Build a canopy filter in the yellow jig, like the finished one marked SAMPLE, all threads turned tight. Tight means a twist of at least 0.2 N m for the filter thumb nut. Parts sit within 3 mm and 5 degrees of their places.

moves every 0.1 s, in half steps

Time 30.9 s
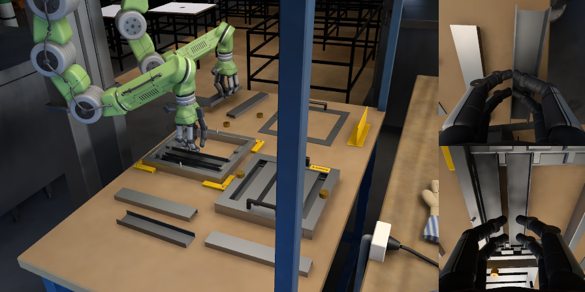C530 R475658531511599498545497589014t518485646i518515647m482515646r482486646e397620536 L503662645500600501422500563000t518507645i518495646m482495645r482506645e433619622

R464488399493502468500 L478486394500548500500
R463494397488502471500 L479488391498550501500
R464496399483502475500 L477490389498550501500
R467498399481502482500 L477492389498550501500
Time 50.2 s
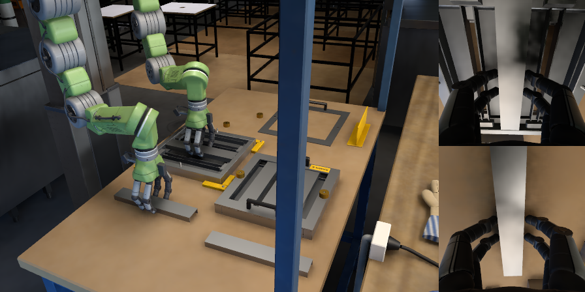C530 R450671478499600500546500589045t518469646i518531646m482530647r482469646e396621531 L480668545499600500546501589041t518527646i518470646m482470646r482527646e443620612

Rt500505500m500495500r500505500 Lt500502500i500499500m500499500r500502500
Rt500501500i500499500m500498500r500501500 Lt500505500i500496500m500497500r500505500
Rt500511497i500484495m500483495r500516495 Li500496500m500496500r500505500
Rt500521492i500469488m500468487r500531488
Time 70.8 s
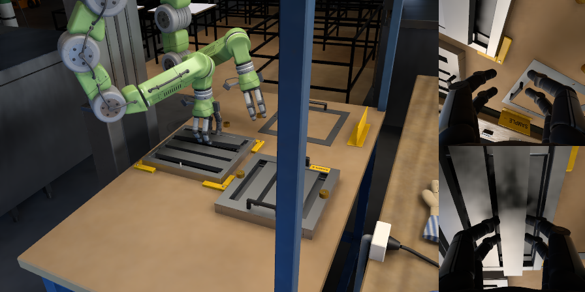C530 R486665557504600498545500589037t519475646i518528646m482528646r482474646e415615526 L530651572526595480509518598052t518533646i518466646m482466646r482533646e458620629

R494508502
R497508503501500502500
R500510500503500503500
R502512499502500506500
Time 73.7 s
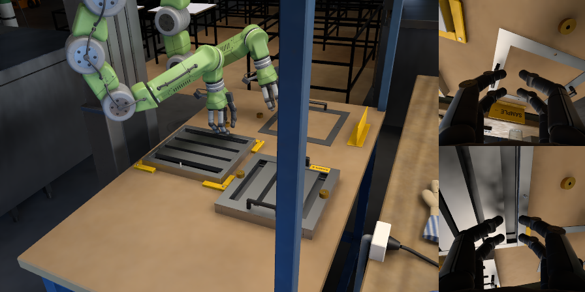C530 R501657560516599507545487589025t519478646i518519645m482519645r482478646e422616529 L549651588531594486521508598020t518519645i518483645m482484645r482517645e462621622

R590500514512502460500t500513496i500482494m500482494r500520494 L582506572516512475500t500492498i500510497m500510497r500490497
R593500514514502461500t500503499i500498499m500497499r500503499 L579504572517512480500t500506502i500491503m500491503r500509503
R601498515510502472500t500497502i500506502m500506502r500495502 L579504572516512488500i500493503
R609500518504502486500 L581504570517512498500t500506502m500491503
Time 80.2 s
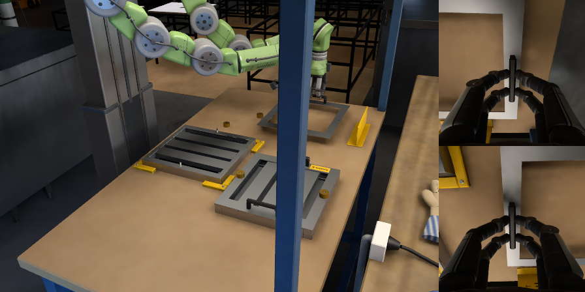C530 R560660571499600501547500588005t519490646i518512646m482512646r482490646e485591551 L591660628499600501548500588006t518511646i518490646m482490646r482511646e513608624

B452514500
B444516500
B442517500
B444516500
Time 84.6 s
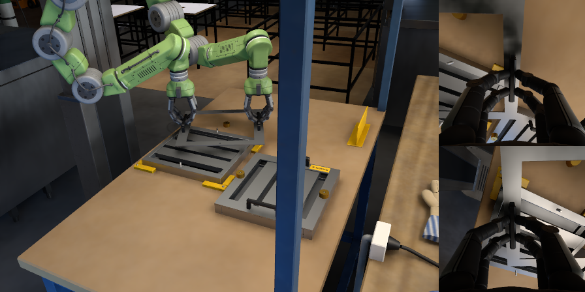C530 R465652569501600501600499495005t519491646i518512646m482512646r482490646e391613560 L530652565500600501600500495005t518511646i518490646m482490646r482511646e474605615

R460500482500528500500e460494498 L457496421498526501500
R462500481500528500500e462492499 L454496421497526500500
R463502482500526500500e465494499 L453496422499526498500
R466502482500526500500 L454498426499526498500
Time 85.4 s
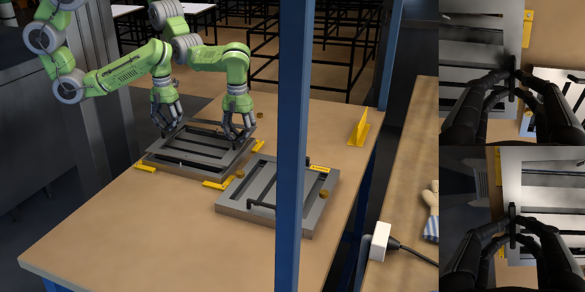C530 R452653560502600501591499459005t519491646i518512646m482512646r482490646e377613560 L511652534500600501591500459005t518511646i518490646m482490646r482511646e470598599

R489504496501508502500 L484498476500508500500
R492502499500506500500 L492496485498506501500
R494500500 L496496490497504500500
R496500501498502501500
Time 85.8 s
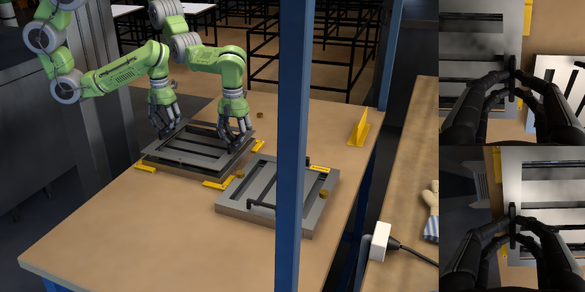C530 R451653559502600501589499455005t519491646i518512646m482512646r482490646e376613560 L508653529500600500589500454005t518511646i518489646m482489646r482511646e470597596

L501496502499500498500
hold
hold
R498500507 L507498508
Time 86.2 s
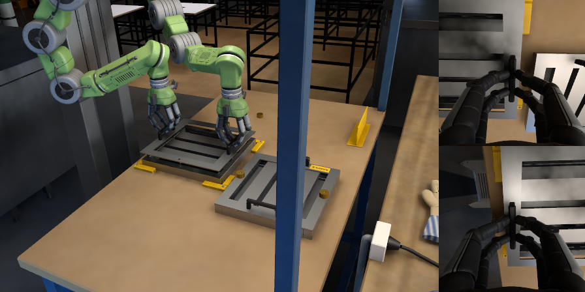C530 R450653559501600501589499454005t519491646i518512646m482512646r482490646e376613560 L507653529500600500589500454005t518511646i518490646m482490646r482511646e469597596

R499500508501498502500 L506500510500498500500
R499502508 L506502510
R498504507 L507504508
R498508504 L507506505
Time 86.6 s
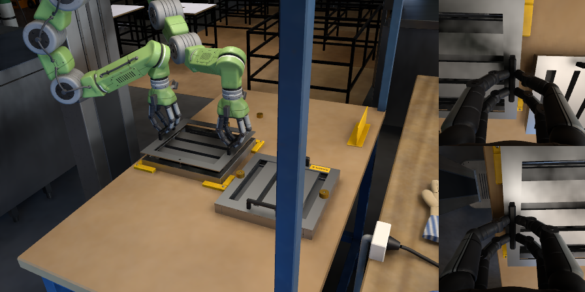C530 R451654560501600501589500454005t519491646i518512646m482512646r482490646e376613560 L508654530500600501589500454005t518511646i518489646m482490646r482511646e469597596

R498510504 L505504503
R498508504 L504504502
R497508505 L503504503
R498508504t500525486i500463476r500535477 L505504503
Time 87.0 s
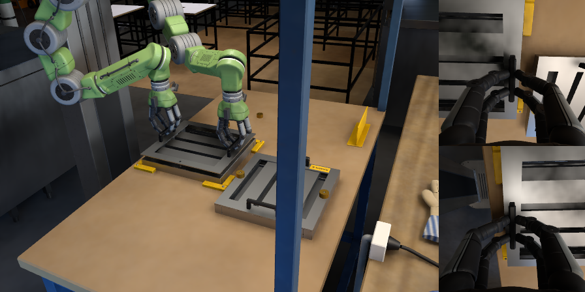C530 R451656560501600501589500454005t519491646i518512646m482512646r482490646e376614560 L508656530500600501589501454005t518511646i518489646m482489646r482511646e469598596

R498506504 L505504503
R498504504
hold
hold
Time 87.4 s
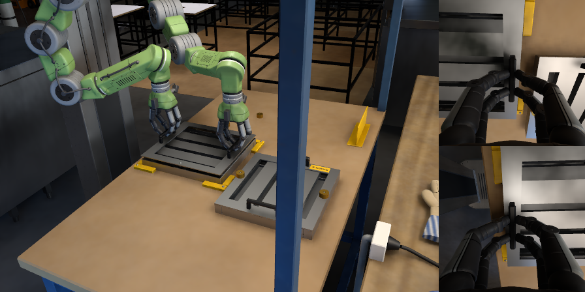C530 R451657560501600501589500455005t519491646i518512646m482512646r482490646e376614560 L508657530500600501589500454005t518511646i518489646m482489646r482511646e469598596

hold
R498506504 L504502505
R498510504 L504508505
R498512504 L505510503
R498510504 L505508503
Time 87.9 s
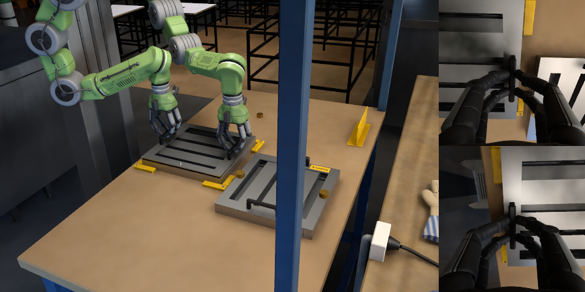C530 R451659560501600501589500454005t519491646i518512646m482512646r482490646e375615560 L508659530500600501589500454005t518511646i518489646m482489646r482511646e469598596

R497508505 L504504505
R498506504t500520490i500470483m500470483r500528484 L505502503t500480489i500529483m500529483r500471483
Rt500507498i500489496m500489496r500510496 Lt500493497i500511496m500511496r500489496
Rt500499500i500501500m500501500r500499500 Lt500501500i500500501m500500501r500501500
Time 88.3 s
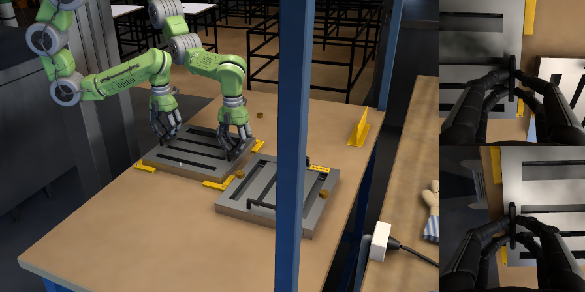C530 R451660560501600501589500454006t519490646i518512646m482512646r482490646e375615560 L508660530500600500589500454006t518511646i518489646m482489646r482511646e469598596

Rt500499500m500501500r500499500 Lt500501500i500499500m500499500
Rt500498500i500501500m500501500r500498500 Lt500502500i500499500m500499500r500502500
Rt500498500i500501500m500501500r500498500 Lt500502500i500499499m500499499r500502500
Rt500493500i500504500m500504500r500494500 Lt500506500i500495499m500496499r500506500
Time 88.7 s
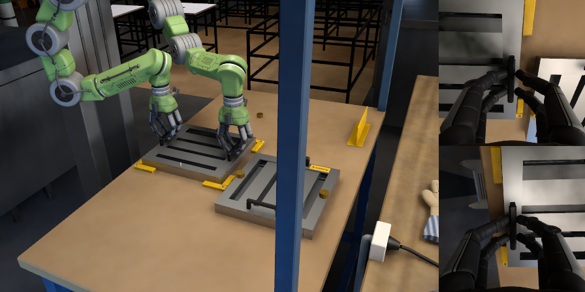C530 R451660560501600501589500454011t519488647i518515647m482515647r482488646e375615560 L508660530500600500589500454012t518513646i518485647m482485647r482513647e470598596

Rt500492499i500507499m500507499r500493500 Lt500506500i500493499m500494499r500507500
Rt500494500i500506500 Lm500494499
Rt500497500i500502500m500502500r500496500 Li500497500m500497500
Lt500501500
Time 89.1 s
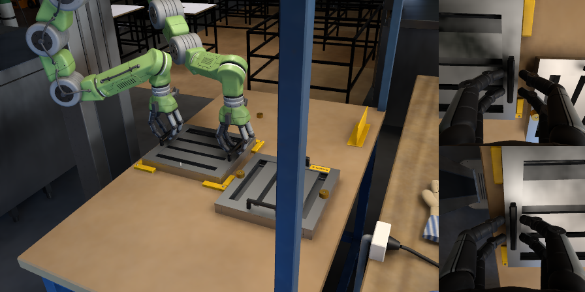C530 R451660560501600501589500455025t519480646i518521646m482521646r482481646e375615560 L509660530500600500589500454024t518519646i518479646m482480646r482520647e470598597

hold
Li500501500
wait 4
R500500506 L500500506
hold
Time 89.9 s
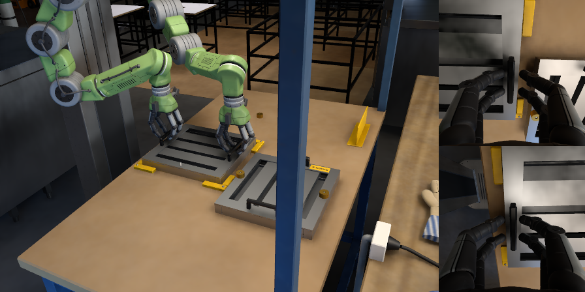C530 R451660560501600501589500455024t519480646i518520646m482520647r482480646e375615560 L509660530500600500589500454024t518520646i518480646m482480646r482520647e470598597

hold
L498498504
hold
R498496501 L497496503
R498486501 L498484501
R498472501 L500472503
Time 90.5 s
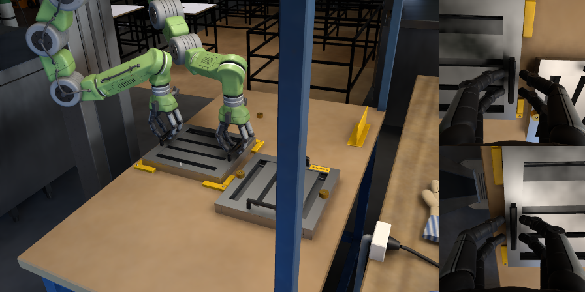C530 R451659560501600502589500455024t519480646i518520646m482520647r482480646e375615560 L508659530500600500589500454024t518520646i518480646m482480646r482520647e469598597

R505458496497498497500 L503464513497494500500
R511450485496496493500 L506464524492488497500
R525462462493492483500 L510476545485478492500
R538480443489488475500 L516494563477468489500
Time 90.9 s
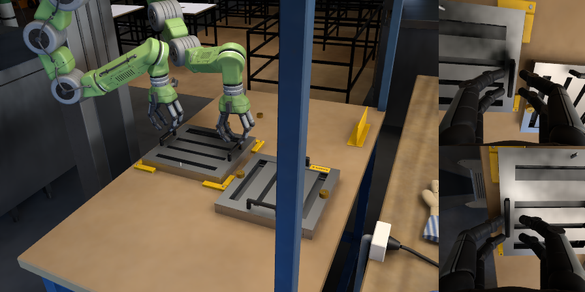C530 R452651558505600500590496457024t519480646i518520646m482520647r482480646e376613561 L509653533502600496591497460024t518520646i518480646m482480646r482520647e468602603

R542492433487486474500 L520506581468460485500
R541494435487488474500 L524508591463454482500
R538496443487490477500 L526508599463450482500
R531498454488490481500 L527508604463446485500
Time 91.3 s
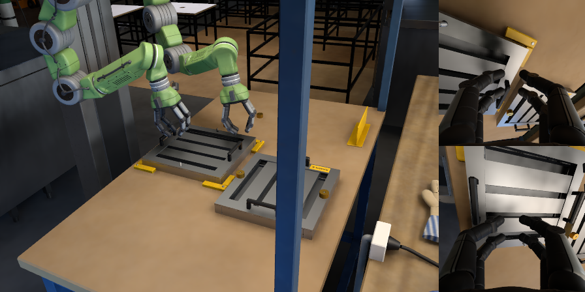C530 R462650543524597493591475467024t519480646i518520646m482520647r482480646e377616564 L515654552520595474598479495024t518520646i518480646m482480646r482520647e457616626

R522502467491492487500 L529510605467444489500
R513508478495496491500 L530510607475444496500
L532508605484444503500
R502502496 L532508605492444512500
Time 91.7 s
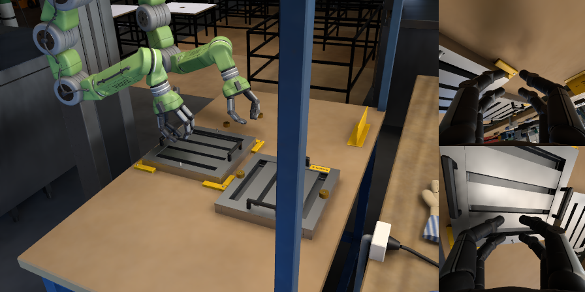C530 R466651537531595490590467471024t519480646i518520646m482520647r482480646e377617565 L522655573535588468590478537024t518520646i518480646m482480646r482520647e445621643

L533508604501444523500
L535510603508446530500
L535508594513448533500
L530508586515452535500
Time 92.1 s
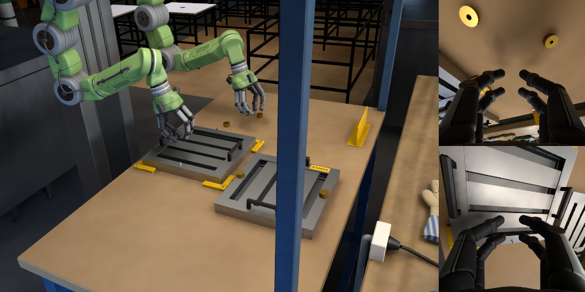C530 R466651537531594490590467471024t519480646i518520646m482520647r482480646e377617565 L527657592529594480575491565024t518520646i518480646m482480646r482520647e448620643

L528506574515458535500
L523506565514462531500
L519506555513468526500
L514508546510474520500
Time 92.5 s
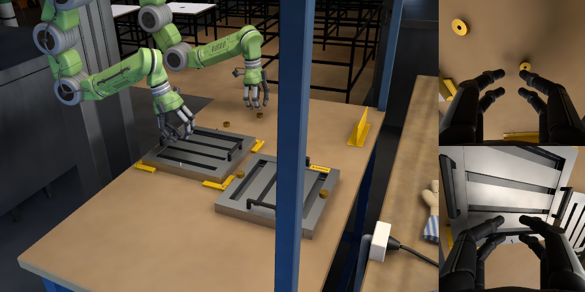C530 R466651537531595490590467471024t519480646i518520646m482520647r482480646e377617565 L533659609508600496552499586024t518520646i518480646m482480646r482520647e459617640

L513510536508480515500
L508512527504486510500
L505512517502490506500
L501510510503494503500
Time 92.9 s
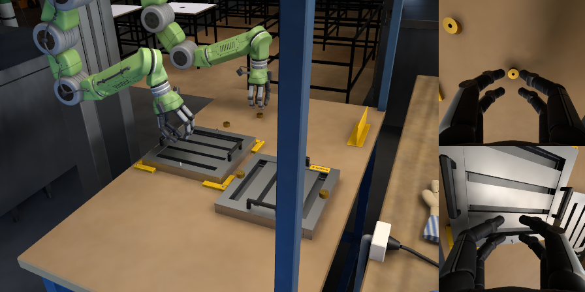C530 R466651537531594490590467471024t519480646i518520646m482520647r482480646e377617565 L535661614500600499542501591024t518520646i518480646m482480646r482520647e464616640

L500508506
L500504503
L498502501
hold
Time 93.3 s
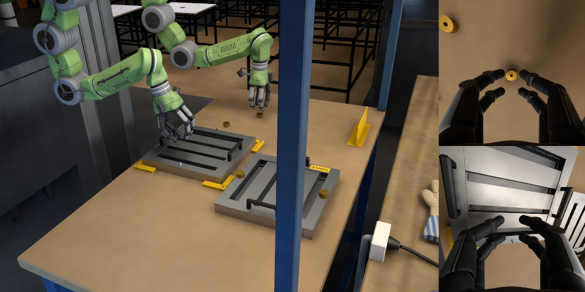C530 R466651537531595490590467471024t519480646i518520646m482520647r482480646e377617565 L535663615499600500541500591024t518520646i518480646m482480646r482520647e464616639

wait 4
R497500500
L499498498
hold
L497500500
hold
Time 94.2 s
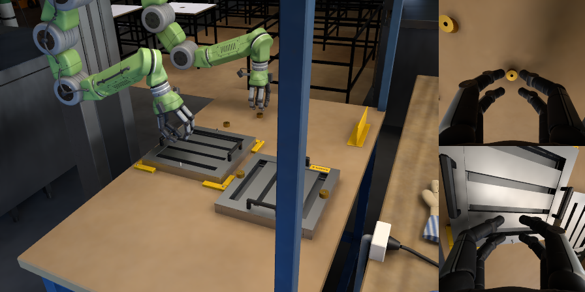C530 R466651537531595490590467471024t519480646i518520646m482520647r482480646e377617565 L535663615500600500541500591024t518520646i518480646m482480646r482520647e464616639

L497502500
L499512498500498500500
L499526498
L499534498
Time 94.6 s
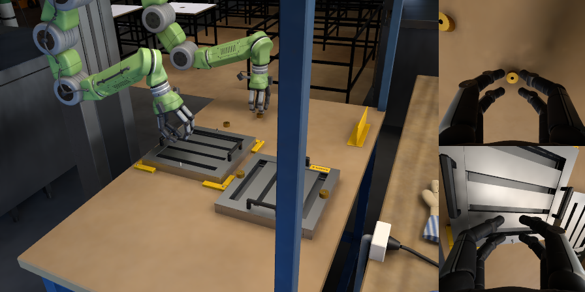C530 R466651537531594490590467471024t519480646i518520646m482520647r482480646e377617565 L535667615499600500540500592024t518520646i518480646m482480646r482520647e464617639

L499532498499500498500
L498526501
L497520503
L498510501
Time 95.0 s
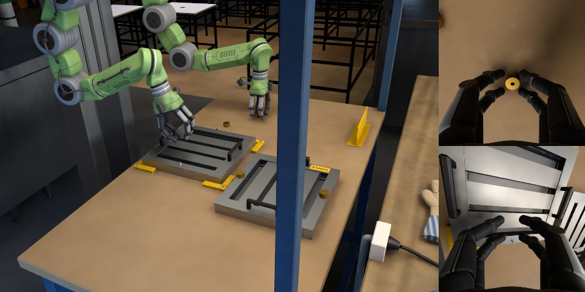C530 R466651537531595490590467471024t519480646i518520646m482520647r482480646e377617565 L535672615500600500540500592024t518520646i518480646m482480646r482520647e463618640

hold
hold
L497500500t500498500i500502500m500502500r500498500
Lt500496500i500505500m500504500r500495500
hold
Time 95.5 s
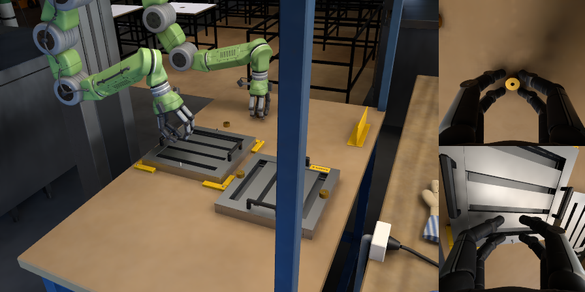C530 R466651537531595490590467471024t519480646i518520646m482520647r482480646e377617565 L535672615500600500540500592019t518517646i518483646m482482646r482518647e463618640

Lt500496500i500505500m500504500r500495500
Lt500496500i500505500m500504500r500495500
Lt500496500i500505500m500504500r500495500
Lt500496500i500505500m500504500r500495500
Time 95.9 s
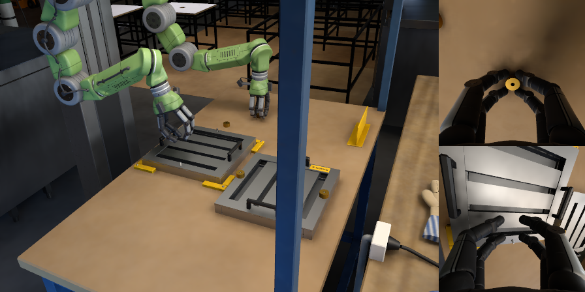C530 R466651537531594490590467471024t519480646i518520646m482520647r482480646e377617565 L535672615500600500540500592008t518512646i518488646m482486646r482512647e463618640

Lt500496500i500505500m500504500r500495500
Lt500496500i500505500m500504500r500495500
Lt500496500i500505500m500504500r500495500
Lt500496500i500504500m500504500r500495500
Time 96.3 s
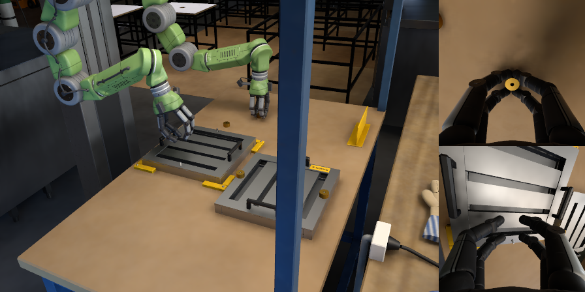C530 R466651537531594490590467471024t519480646i518520646m482520647r482480646e377617565 L535672615500600500540500592000t518508646i518493647m482490646r482508647e463618640

Lt500496500i500503500m500504500
Lm500505500
Lt500496498i500507497m500505498r500494497
L498502501t500491496i500515494m500513494r500486494
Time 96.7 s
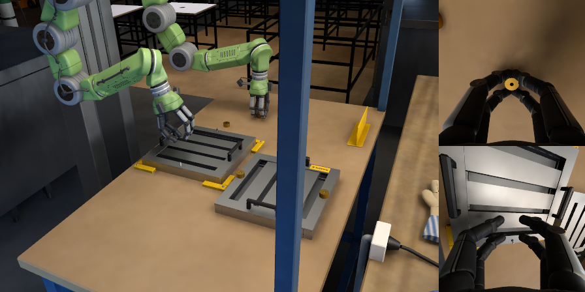C530 R466651537531594490590467471024t519480646i518520646m482520647r482480646e377617565 L535672615500600500540500592000t518506647i518494647m482493647r482506647e463618640

Lt500486493i500522489m500519490r500479489
Lt500486493i500522489m500520490r500479489
hold
hold
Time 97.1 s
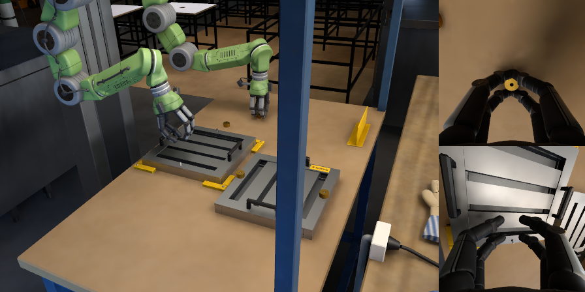C530 R466651537531595490590467471024t519480646i518520646m482520647r482480646e377617565 L535672615500600500540500592000t519504646i518497646m482495646r482502646e463618640

hold
R502498506498494501500 L498488501
R505498512497486503500 L498474501m500518490
R511500522493478504500 L502460506500498494500
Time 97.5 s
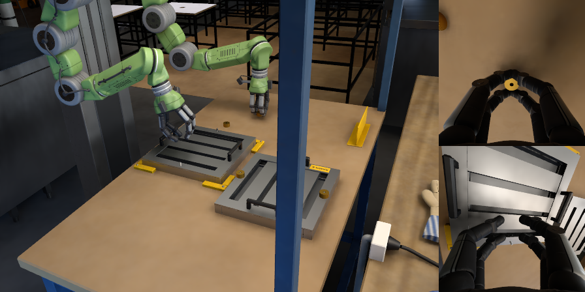C530 R467651539530595490592468477024t519480646i518520646m482520647r482480646e378617565 L535669615500600500540500592000t519504646i518497646m482495646r482502646e463618640

R516502531491470505500 L506452516498496489500
R522504540490458506500 L510454529496492480500
R525506550490448506500 L513460539495488473500
R530508559489440502500 L514468543495488470500
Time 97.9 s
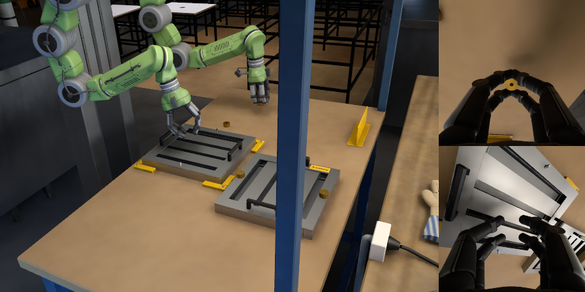C530 R472652548529595492595472510024t519480646i518520646m482520647r482480646e381617562 L538660621516599497534497594000t519504646i518497646m482495646r482502646e458618642

R534508563487434498500 L517470544493488468500
R536510565488430495500 L517472544493488468500
R537508566486430493500 L514472541493488468500
R537510566485430492500 L512474535495488473500
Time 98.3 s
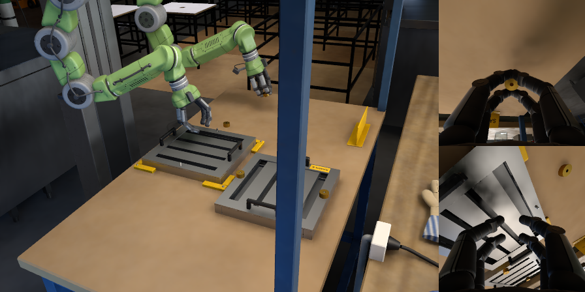C530 R480654561534594498578473556024t519480646i518520646m482520647r482480646e384618560 L542655630537593495525495597000t519504646i518497646m482495646r482502646e448621646

R537508566485430492500 L511476530494490478500
R537508566485430495500 L507480523495494483500
R538506565482430497500 L503486516497496487500
R538508565481432503500 L501492507
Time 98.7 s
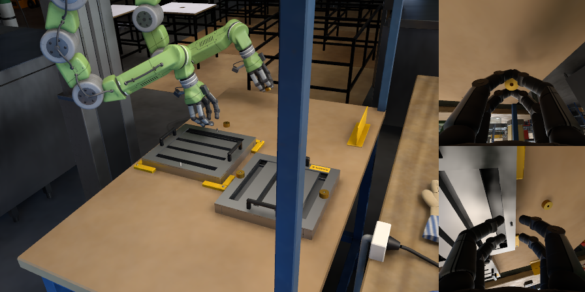C530 R488656575536593504540481590024t519480646i518520646m482520647r482480646e391618559 L544651634547588494520496598000t519504646i518497646m482495646r482502646e443621647

R536508565480432510500
R537508563480434517500 L498498501
R537506560480438523500
R532506554483442526500
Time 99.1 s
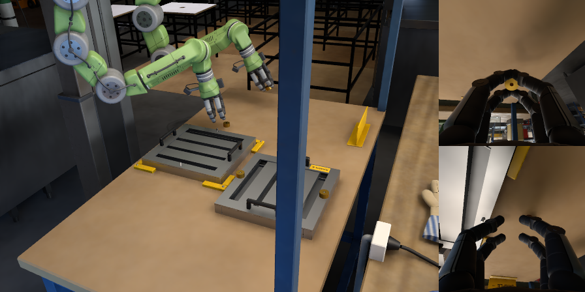C530 R495658587524597504502496600024t519480646i518520646m482520647r482480646e408616564 L544651634547588494520496598000t519504646i518497646m482495646r482502646e442621647

R528506547487448525500
R522508540490456522500
R518508532493464519500
R514508525496472514500
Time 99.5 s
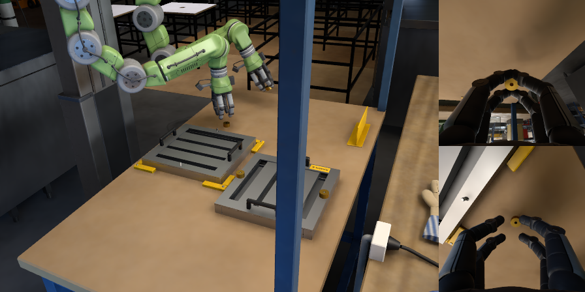C530 R500660595506600500470501595024t519480646i518520646m482520647r482480646e424611570 L544651634547588494520496598000t519504646i518497646m482495646r482502646e442621647

R510510518498480510500
R505510512498486507500
R502508506500492503500
R500506503501496502500
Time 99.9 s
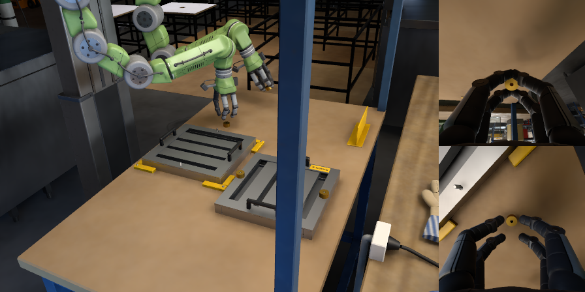C530 R502662598500600499459501591024t519480646i518520646m482520647r482480646e429608573 L544651634547588494520496598000t519504646i518497646m482495646r482502646e442621647

R497506500
R497502500
hold
hold
hold
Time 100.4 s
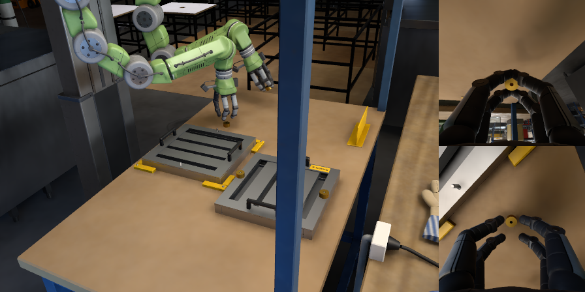C530 R502663599500600500458500591024t519480646i518520646m482520647r482480646e429608573 L544651634547588494520496598000t519504646i518497646m482495646r482502646e442621647

R499514498
R500528497
R500534497
R499532498
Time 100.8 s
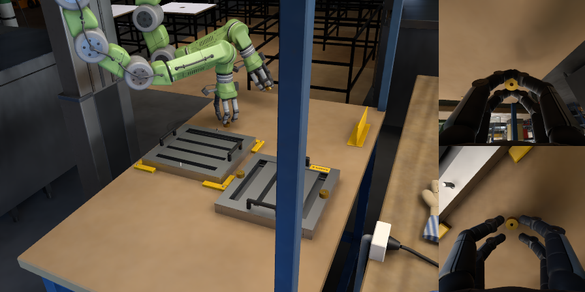C530 R502667598500600500458500591024t519480646i518520646m482520647r482480646e430609573 L544651634547588494520496598000t519504646i518497646m482495646r482502646e442621647

R499528498
R497520500
R497510500
hold
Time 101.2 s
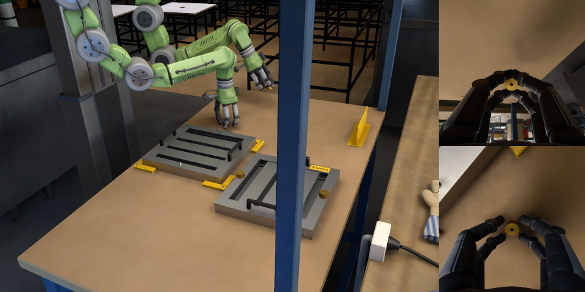C530 R503672598500600500458500591024t519480646i518520646m482520646r482480646e430610573 L544651634547588494520496598000t519504646i518497646m482495646r482502646e442621647

hold
Rt500503500i500498500m500498500r500502500
Rt500505500i500496500m500496500r500504500
hold
Rt500505500i500496500m500496500r500504500
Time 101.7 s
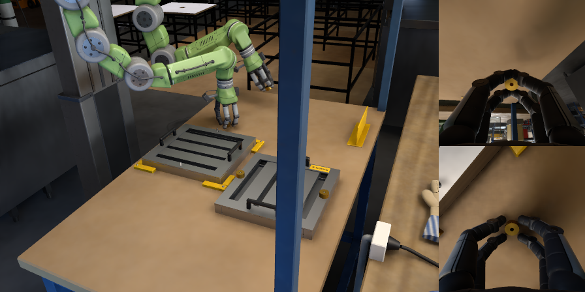C530 R503672598500600500458500591018t519484647i518517646m482517646r482483646e430610573 L544651634547588494520496598000t519504646i518497646m482495646r482502646e442621647

Rt500505500i500496500m500496500r500504500
Rt500505500i500496500m500496500r500504500
Rt500505500i500496500m500496500r500504500
Rt500505500i500496500m500496500r500504500
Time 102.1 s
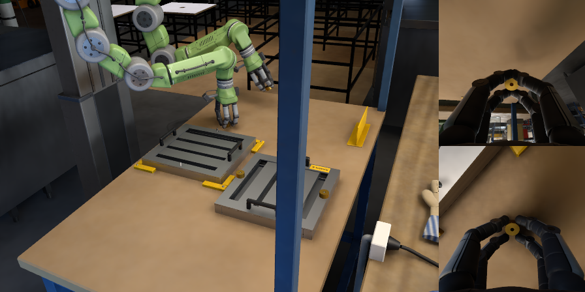C530 R503672598500600500458500591008t519489647i518513646m482513646r482487646e430610573 L544651634547588494520496598000t519504646i518497646m482495646r482502646e442621647

Rt500505500i500496500m500496500r500504500
Rt500505500i500495500m500496500r500504500
Rt500504500i500495500m500496500r500504500
Ri500495500m500495500r500504500
